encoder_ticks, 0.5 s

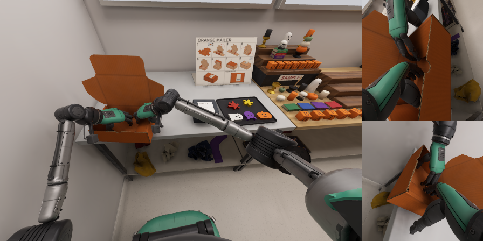R joints 59 20 -62 92 48 -59 -14, 538 67 840, 26 -3 -97, 34 94 6, 96, tips 15 -12 123, 21 106 124, 4 107 125, -13 106 122, -27 103 103. L joints 25 15 -1 101 40 -83 -59, 549 205 818, 26 12 -96, -47 88 -2, 66, tips 15 -7 124, 21 -89 125, 4 -87 126, -12 -88 122, -27 -90 109. Torso joints 229. Base. Head -9 40. Camera 142 -14 1279, 66 -12 -74, -15 -99 2
2719,2274,1343,3094,2597,1379,1886,96,15,-12,123,21,106,124,4,107,125,-13,106,122,-27,103,103,2327,2213,2038,3199,2498,1103,1378,66,15,-7,124,21,-89,125,4,-87,126,-12,-88,122,-27,-90,109,229,0,0,2048,1946,2501

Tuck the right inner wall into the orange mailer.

2745,2275,1317,3064,2629,1389,1761,96,15,-12,124,21,105,125,4,106,126,-13,106,121,-28,105,102,2325,2215,2033,3182,2496,1104,1368,67,15,-2,124,25,-82,126,4,-87,126,-12,-88,122,-28,-89,109,229,0,0,2048,1946,2500
